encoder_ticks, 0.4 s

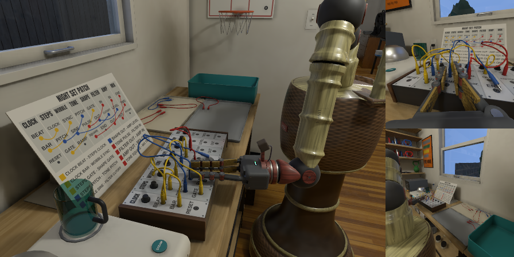R joints -55 49 45 67 -117 81 -18, 629 437 926, 99 -11 0, -11 -99 3, 17. Torso joints 288. Base. Camera 687 1012 1318, -7 -90 -42, -100 8 0
1419,2605,2562,2809,714,2971,1842,17,288,0,0,2048

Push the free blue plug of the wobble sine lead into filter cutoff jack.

1339,2522,2592,2890,788,3004,1857,24,288,0,0,2048
